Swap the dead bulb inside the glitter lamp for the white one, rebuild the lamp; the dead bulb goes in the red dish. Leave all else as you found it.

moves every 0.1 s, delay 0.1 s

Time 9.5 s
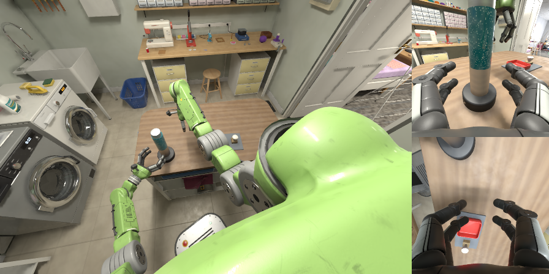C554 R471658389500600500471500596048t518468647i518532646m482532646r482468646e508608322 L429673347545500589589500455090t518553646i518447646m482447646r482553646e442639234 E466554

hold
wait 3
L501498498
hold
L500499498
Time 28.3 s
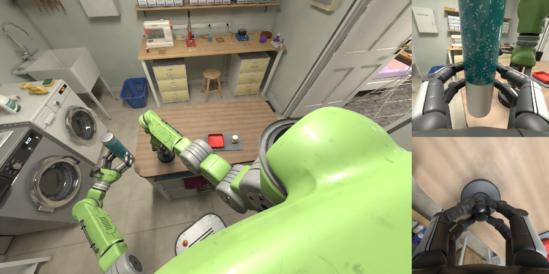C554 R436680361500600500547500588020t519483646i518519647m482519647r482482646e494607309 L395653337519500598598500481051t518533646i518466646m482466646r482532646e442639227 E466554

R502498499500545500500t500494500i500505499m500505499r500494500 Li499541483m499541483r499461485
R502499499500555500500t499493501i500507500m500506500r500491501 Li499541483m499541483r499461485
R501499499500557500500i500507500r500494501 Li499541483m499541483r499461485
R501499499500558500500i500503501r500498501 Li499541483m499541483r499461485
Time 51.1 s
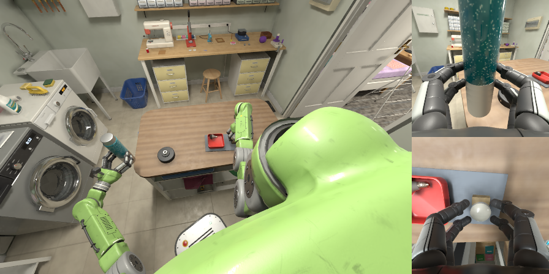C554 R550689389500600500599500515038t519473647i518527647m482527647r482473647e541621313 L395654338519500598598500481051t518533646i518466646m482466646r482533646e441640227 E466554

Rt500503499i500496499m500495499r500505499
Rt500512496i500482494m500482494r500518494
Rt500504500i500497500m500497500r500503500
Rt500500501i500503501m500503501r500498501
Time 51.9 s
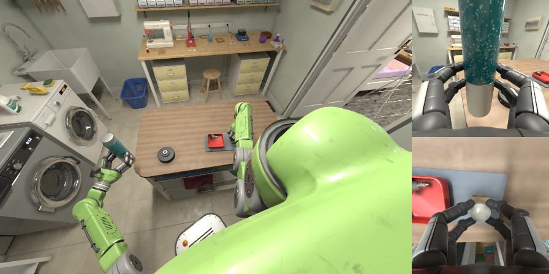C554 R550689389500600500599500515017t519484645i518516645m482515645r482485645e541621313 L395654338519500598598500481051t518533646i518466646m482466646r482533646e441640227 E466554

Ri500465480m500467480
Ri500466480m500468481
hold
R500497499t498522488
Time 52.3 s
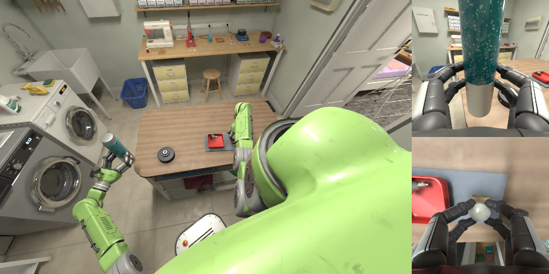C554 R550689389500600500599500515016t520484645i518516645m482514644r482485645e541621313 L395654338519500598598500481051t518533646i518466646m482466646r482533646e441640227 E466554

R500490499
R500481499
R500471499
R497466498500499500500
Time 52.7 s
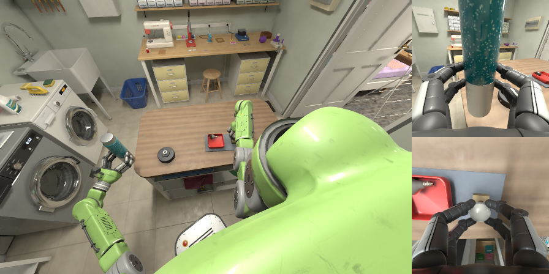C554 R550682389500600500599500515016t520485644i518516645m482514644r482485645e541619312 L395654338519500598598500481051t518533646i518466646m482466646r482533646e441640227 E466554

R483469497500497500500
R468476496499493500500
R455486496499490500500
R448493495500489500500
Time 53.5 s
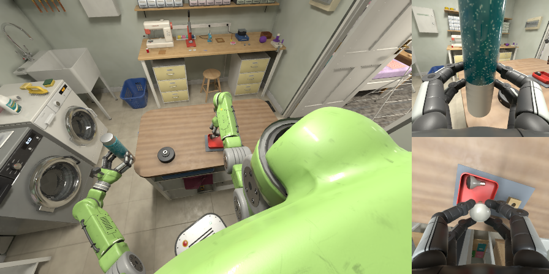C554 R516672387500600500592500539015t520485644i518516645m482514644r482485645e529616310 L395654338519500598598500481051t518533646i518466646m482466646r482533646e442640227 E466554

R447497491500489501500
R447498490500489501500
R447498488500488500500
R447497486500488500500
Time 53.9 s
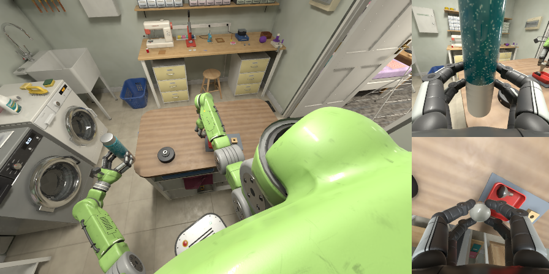C554 R493671383501600500584500554015t520485644i518516645m482514644r482485645e521615311 L395654338519500598598500481051t518533646i518466646m482466646r482533646e442640227 E466554

R448497485500488501500 Lt501474492i499541483m499540484r499459484
R449498483500488501500
R450497481500488501500
R450497479500488501500
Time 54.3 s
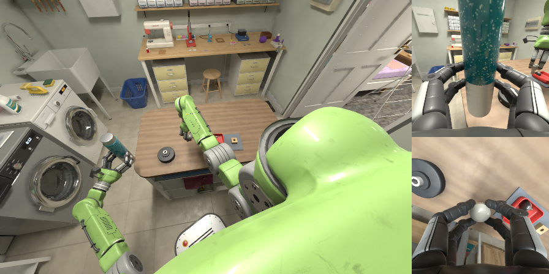C554 R471671376501600500574500568015t520485644i518516645m482514644r482485645e512614311 L395654337519500598598500481051t519533646i518466646m482466646r482533646e442640227 E466554

R451498478500488501500
R451497478500488501500
R451497477500489501500t498522489i501465480m501468481r501535480
R454498478500489501500
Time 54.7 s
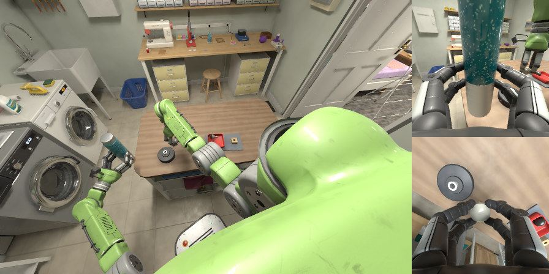C554 R450670367501600500561500579015t520485644i518516645m482514644r482485645e502611310 L395654337519500598598500481051t519533646i518466646m482466646r482533646e442640227 E466554

R461501481500490501500i501465480m501468481r501535480
R470504485500492501500i501465480m501468481r501534480
R483509491i501465480m501468481r501534480
R494511496i501465480m501468481r501534480
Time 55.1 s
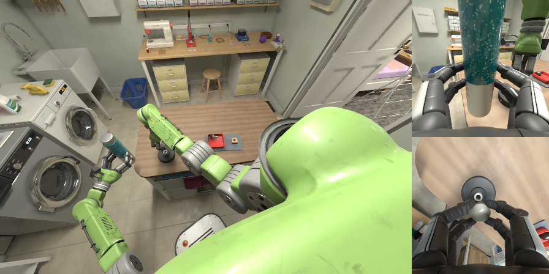C554 R437672361501600500552500586016t519485644i518516645m482514644r482485645e495610310 L395654337519500598598500481051t519533646i518466646m482466646r482533646e442640227 E466554

R500509498i501465480m501468482r501534480
R501504500i501465480m501468482r501534480
Ri501465480m501468481r501534480
Ri501465480m501468481r501534480
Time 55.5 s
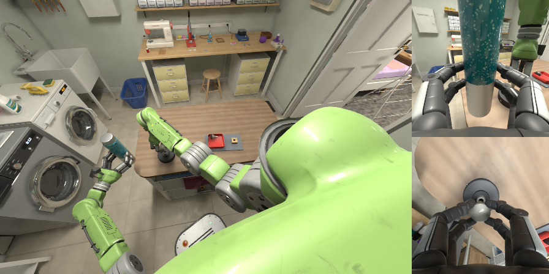C554 R436675361500600500552500585016t519485644i518516645m482514644r482485645e494611310 L395654337519500598598500481051t519533646i518466646m482466646r482533646e442640227 E466554

Ri501465480m501468481r501534480
Ri501465479m502468481r501534480
R502499499500499500500i502465479m502468481r502534480
Ri502465479m502468481r502534480
Ri502465479m502468481r502534480
Ri502465479m502468481r502534480
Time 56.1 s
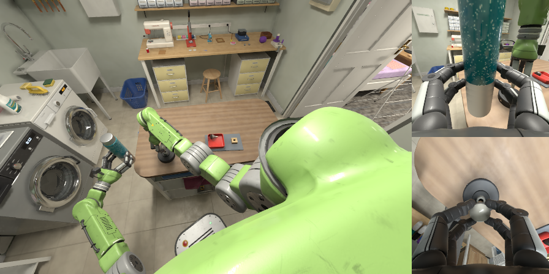C554 R436675361500600500551500586016t519485644i518516645m482514644r482485645e494611310 L395654337519500598598500481051t519533646i518466646m482466646r482533646e442640227 E466554

Ri502465479m502468481r502534480
Ri502465479m502468481r502534480
Ri502465479m502468481r502534480
Ri502465479m502468481r502534480
Ri502465479m502468481r502534480
Ri502465479m502468481r502534480
R502499499i502465479m502468481r502534480
Ri502465479m502468481r502534480
R502501499i502465479m502468481r502534480
R502505500i502465479m502468481r502534480
R502507500i502465479m502468481r502534480
R502507500i502465479m502468481r502534480
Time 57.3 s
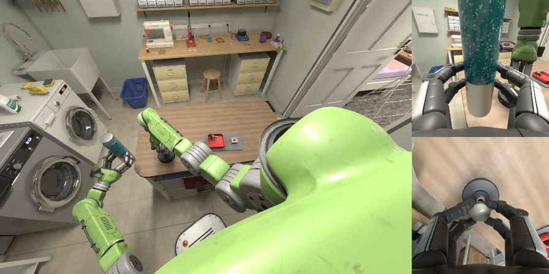C554 R436677361500600500551500586016t519485644i518516645m482514644r482485645e494612310 L395654337519500598598500481051t519533646i518466646m482466646r482533646e442640227 E466554

R502506499i502465479m502468481r502534480
R501506499i502465479m502468481r502534480
R501504499i502465479m502468481r502534480
Ri502465479m502468481r502534480
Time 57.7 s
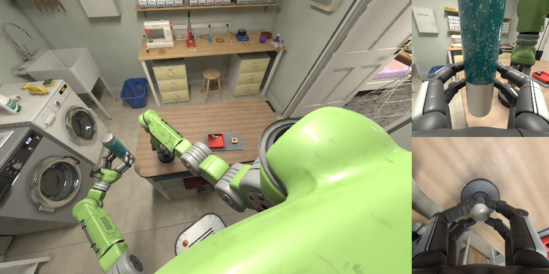C554 R436680361500600500551500586015t519485644i518516645m482514644r482485645e494612310 L395654337519500598598500481051t519533646i518466646m482466646r482533646e442640227 E466554

Ri502465479m502468481r502534480
Ri502465479m502468481r502534480
Ri502465479m502468481r502534480
Ri502465479m502468481r502534480
Ri502465479m502468481r502534480
R501500499500512500500i502465479m502468481r502534480
R501500499500532500500i502465479m502468481r502534480
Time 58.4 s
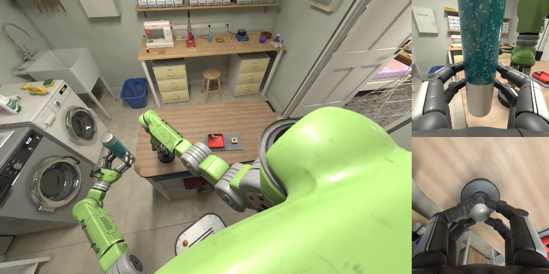C554 R436680362500600500556500583015t519485644i518516644m482514644r482485645e494613310 L395654338519500598598500481051t519533646i518466646m482466646r482533646e442640227 E466554

R501500499500548500500i502465479m502468481r502534480
R501500499500554500500i502465479m502468481r502534480
R501500499501554500500i502465479m502468481r502534480
R501500500500554500500i502465479m502468481r502534480
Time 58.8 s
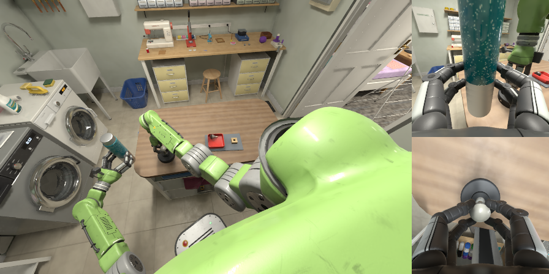C554 R436680361500600500597500525015t519485644i518516644m482514644r482485645e494615310 L395654338519500598598500481051t519533646i518466646m482466646r482533646e442640227 E466554

R501501500500554500500i502465479m502468481r502534480
R501500500500554500500i502465479m503468481r502534480
R501500500500554500500i502465479m503468481r503534480
R502501500500554500500i503465479m503468481r503534480
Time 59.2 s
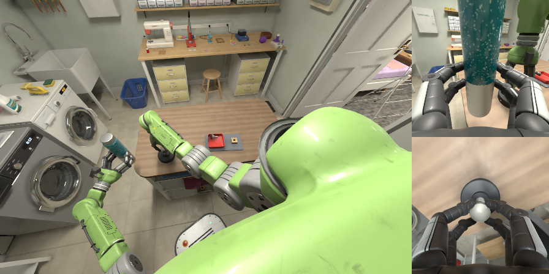C554 R436680362500600500586500449015t519485644i518516644m482514644r482485645e494617310 L395654338519500598598500481051t519533646i518466646m482466646r482533646e442640227 E466554

R502501500500554500500i503465479m503468481r503534480
R502500500500554500500i503465479m503468481r503534480
R502501500499554500500i503465479m503468481r503534480
R502501500499554500500i503465479m503468481r503534480
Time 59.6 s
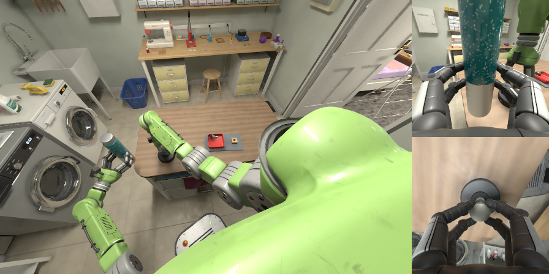C554 R436680362500600500526500403015t519485644i518516644m482514644r482485645e495619310 L395654338519500598598500481051t519533646i518466646m482466646r482533646e442640227 E466554

R502501500500554500500i503465479m503468481r503534480
R502501499500553500500i503465479m503468481r503534480
R503501499500553500500i503465479m503468481r503534480
R503501499499554500500i503465479m503468481r503534480
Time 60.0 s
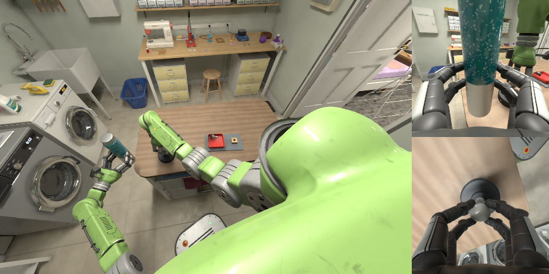C554 R436680362500600501451500413015t519485644i518516644m482514644r482485645e494621310 L395654338519500598598500481051t519533646i518466646m482466646r482533646e442640227 E466554

R503501499499554500500i503465479m503468481r503534480
R503501499500553500500i503465479m503468481r503534480
R503501499500553500500i503465479m503468481r503534480
R502501499500554501500i503465479m503468481r503534480
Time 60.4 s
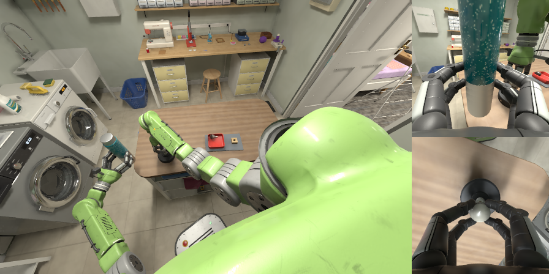C554 R436680362500600500404500472015t519485644i518516644m482514644r482485645e494622310 L395654337519500598598500481051t519533646i518466646m482466646r482533646e442640227 E466554

R502501498500554501500i503465479m503468481r503534480
R502501498500554500500i503465479m503468481r503534480
R502501498499554500500i503465479m503468481r503534480
R502501498499554501500i503465479m503468481r503534480
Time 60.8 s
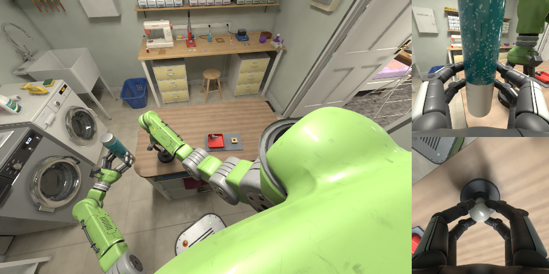C554 R436680362500600500412500548015t519485644i518516644m482514644r482485645e494623310 L395654337519500598598500481051t519533646i518466646m482466646r482533646e442640227 E466554

R502501498500542501500i503465479m503468481r503534480
R502501498500521500500i503465479m503468481r503534480
Ri503465479m503468481r503534480
Ri503465479m503468481r503534480
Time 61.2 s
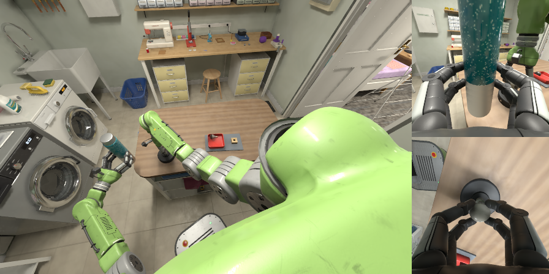C554 R436680362500600500437500578015t519485644i518516644m482514644r482485644e494623310 L395654337519500598598500481051t519533646i518466646m482466646r482533646e442640227 E466554

Ri503465479m503468481r503534480
R501499498500500500500t499511495i502480491m502482492r502519492
R501496498t500499500i500499500m500499500r500501500 Lt499473491i501540483m501540484r501459483
R501495498i500501500m500501500r500499500
Rt500499500i500501500m500501500r500499500
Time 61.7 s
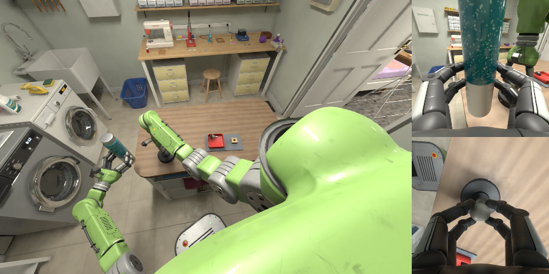C554 R437680361500600500437500578020t520483645i518518645m482516645r482483645e494623309 L395654337519500598598500481051t518533646i518466646m482466646r482533646e442640227 E466554

R501496498500487501500t500499499i500501499m500501499r500499499
R501496498500465501500t500498499i500501499m500501499r500498499
R501497498501449500500t500496500i500502499m500502499r500497499
R501499499501443500500i500502500
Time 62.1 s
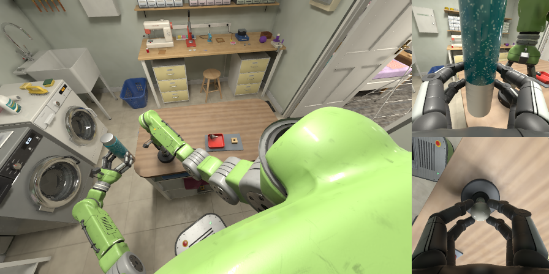C554 R436679361500600500411500545024t520480644i518520645m482519645r482481645e494623309 L395654337519500598598500481051t518533646i518466646m482466646r482533646e442640227 E466554

R501500499500442500500t500499500r500499500
R501500499500442500500t500501500m500501500
R502499499500442500500
R502499499501442500500
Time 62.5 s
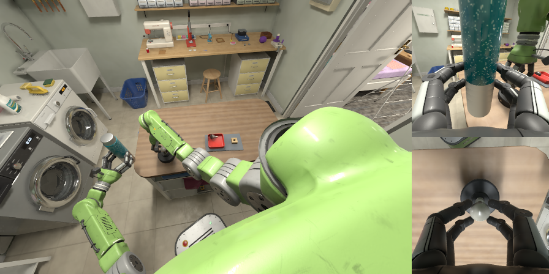C554 R436679361499600500407499464026t520480644i518522645m482520645r482479645e495622310 L395654337519500598598500481051t518533646i518466646m482466646r482533646e442640227 E466554

R502499499501443500500i500499500m500499500
R501499499500443500500t500499501i500500501m500502501r500499501
R501499499500442499500
R501499499501442500500i500501500
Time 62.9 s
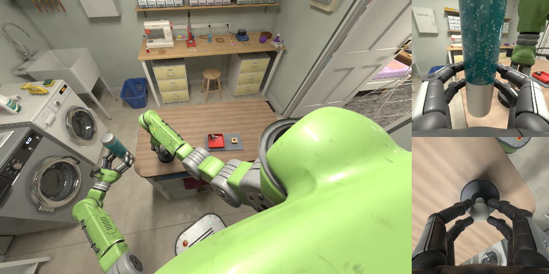C554 R436679361500600500465500406027t520479645i518522646m482521645r482478645e494620310 L395654337519500598598500481051t518533646i518466646m482466646r482533646e442640227 E466554

R502499499501443500500t499498500i500502500m500502500r500498500
R502499499500443500500t499497501i500503501m500503501r500497501
R501498500500443500500t499497501e498490502 Le499501501
R502499499500442500500i500502501m500502501
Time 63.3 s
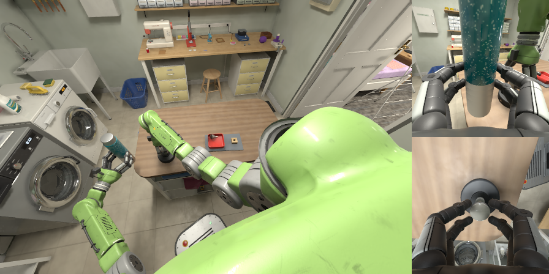C554 R436679361500600500545500411032t519476646i518524646m482524646r482476646e494618310 L395654337519500598598500481051t518533646i518466646m482466646r482533646e442640227 E466554

R502499499500442500500t500498500r500499500
R501499499501443500500t500499500i500501500m500501500r500499500
R501499499501443500500
R502499499500442500500
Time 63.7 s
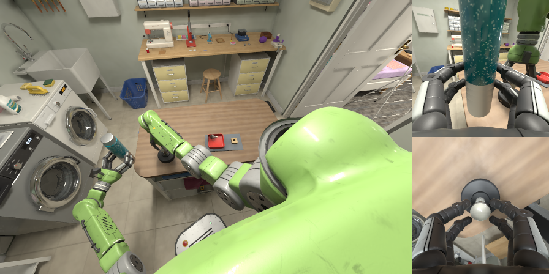C554 R436680361500600500597500474034t519475646i518525647m482525646r482475646e494616309 L395654337519500598598500481051t518533646i518466646m482466646r482533646e442640227 E466554

R502499499500442500500
R501499499500443500500
R501499499500443500500
R501498500500443501500
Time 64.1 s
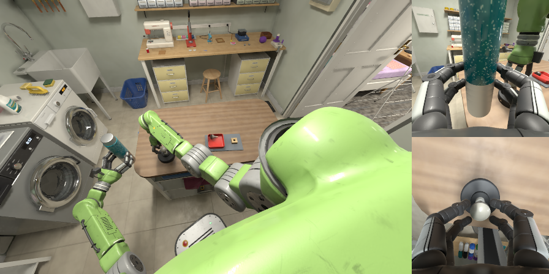C554 R436680361500600500584500554035t519475646i518525647m482525646r482475646e494614310 L395654337519500598598500481051t518533646i518466646m482466646r482533646e442640227 E466554

R502499499500455500500
R502500499500477500500
R501499499
hold
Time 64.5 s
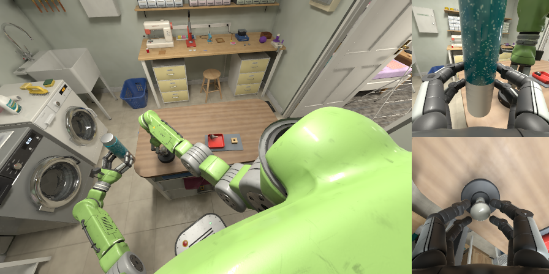C554 R436680361500600500556500583035t519475646i518525647m482525646r482475646e494613310 L395654337519500598598500481051t518533646i518466646m482466646r482533646e442640227 E466554

hold
R502500499500500500500t500504500i500495500m500495500r500505500
R501500499
R501500499t500504500i500495500
Rt500504500i500495500m500495500r500505500
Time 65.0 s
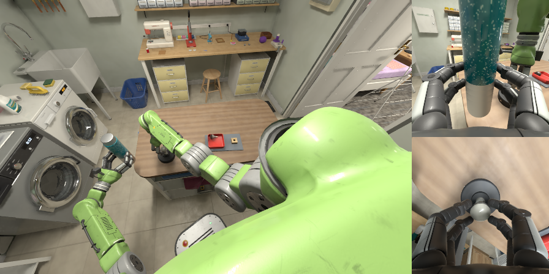C554 R436680361500600500556500583026t519479646i518521647m482521646r482479646e494613310 L395654337519500598598500481051t518533646i518466646m482466646r482533646e442640227 E466554

R502499499500503500500t500504500i500495500m500496500r500505500
R502500499500509500500t500504500m500496500
R501500499500527500500t500506498i500489496m500489496r500510496
R501501499500546501500t500516493i500476489m500475489r500524489
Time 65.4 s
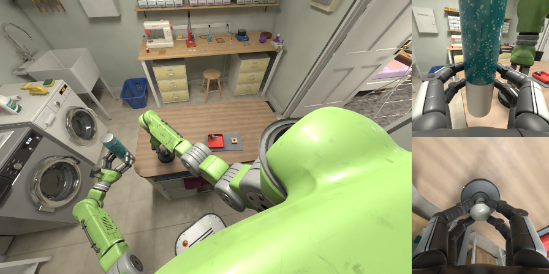C554 R436680361500600500569500572020t519482646i518518647m482518647r482482646e494613310 L395654337519500598598500481051t518533646i518466646m482466646r482533646e442640227 E466554

R501501499500555501500t500523488i500466481m500466481r500533481
R501500499500557500500t500521490m500468483r500532483
R501499499500558500500t499519491i500469483m500470484
R501499499500558500500t499520490i500468482m500470483
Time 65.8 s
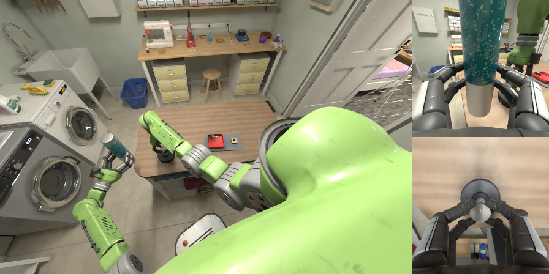C554 R436681361500600500600500499015t519485645i518516645m482515645r482484645e494616310 L395654337519500598598500481051t518533646i518466646m482466646r482533646e442640227 E466554

R501499499500558500500r500532483
R501499499500557500500i500468483m500470484
R501499499500557500500
R501499499500558500500
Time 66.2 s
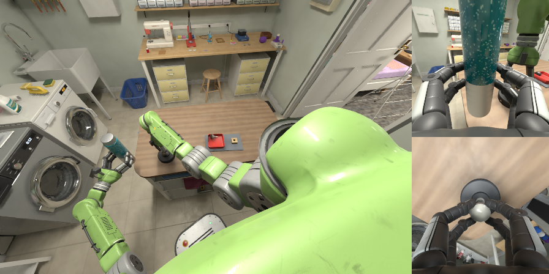C554 R436681361500600500566500425015t519485645i518516645m482515645r482484645e494618309 L395654337519500598598500481051t518533646i518466646m482466646r482533646e442640227 E466554

R501499499500558500500
R501499499500558500500
R501499499500557500500
R501499499500557500500
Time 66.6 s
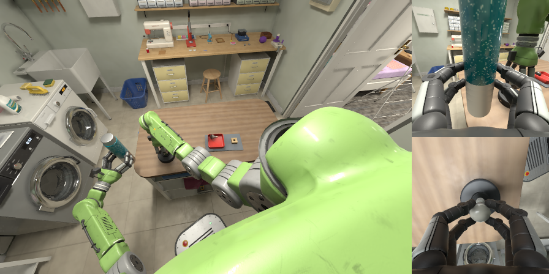C554 R436681361500600500489500401015t519485645i518516645m482515645r482484645e494620310 L395654337519500598598500481051t518533646i518466646m482466646r482533646e442640227 E466554

R501499499500557501500
R501499499500558501500
R501499499500558500500
R501499499500558500500
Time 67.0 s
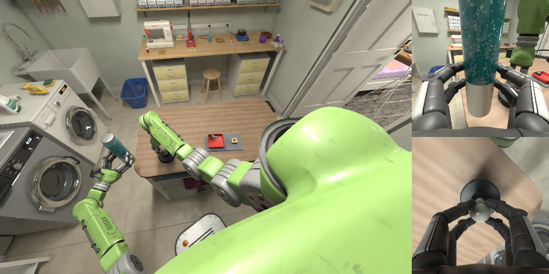C554 R436681361500600500419500441015t519485645i518516645m482515645r482484645e494621309 L395654337519500598598500481051t518533646i518466646m482466646r482533646e442640227 E466554

R501499499500558501500
R502499499500557501500
R502499499499557500500
R501499499499557500500
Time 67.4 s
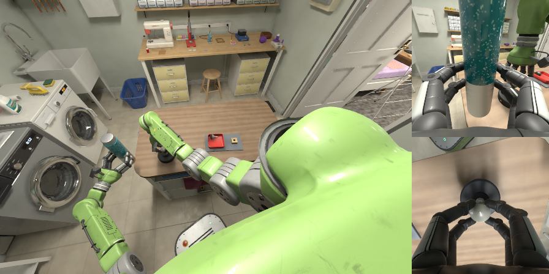C554 R436681361500600500402500520014t519485645i518516645m482515645r482484645e494623310 L395654337519500598598500481051t518533646i518466646m482466646r482533646e442640227 E466554

R501499499500558500500
R501499498501554501500
R501499499500535501500
hold
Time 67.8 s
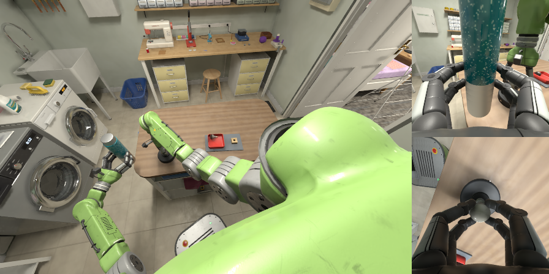C554 R436681361500600500439500579014t519485645i518516645m482515645r482484645e494623310 L395654337519500598598500481051t518533646i518466646m482466646r482533646e442640227 E466554

R501499499500502500500
hold
Rt499515493i501475488m501477489r501525488
R501497499t500505498i500491497m500492497r500509497 Li499540484
R501496499t500499500i500501500m500501500r500499500
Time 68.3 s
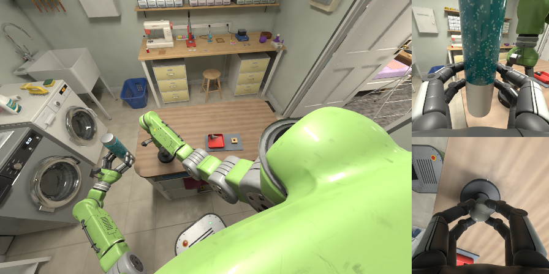C554 R436681361500600500441500580016t519485645i518516646m482516645r482484645e494623310 L395654337519500598598500481051t518533646i518466646m482466646r482533646e442640227 E466554

R501496499t500499500m500501500
R501496498500496500500t500499500i500501500m500501500r500499500
R501497498500477500500t500498500i500501500m500501500r500499500
R501497499500456500500t499495500i500505500m500505500r500495500
